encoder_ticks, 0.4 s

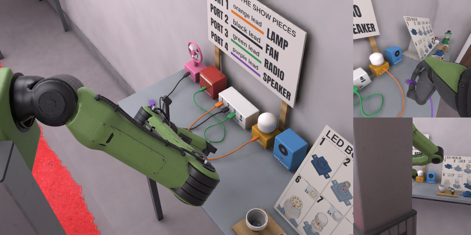R joints -36 51 128 -110 167, 230 -474 97, 37 -37 -85, -66 -75 4, 1, tips 18 35 106, 20 58 109, 6 44 63, -10 43 56. Torso joints 824. Base. Camera -575 -443 1127, 67 4 -74, -4 -100 -8
1633,2633,3508,791,3946,1,18,35,106,20,58,109,6,44,63,-10,43,56,824,0,0,2048

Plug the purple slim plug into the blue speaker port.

1635,2632,3508,790,3944,0,19,44,102,21,48,103,6,44,63,-10,43,56,824,0,0,1920
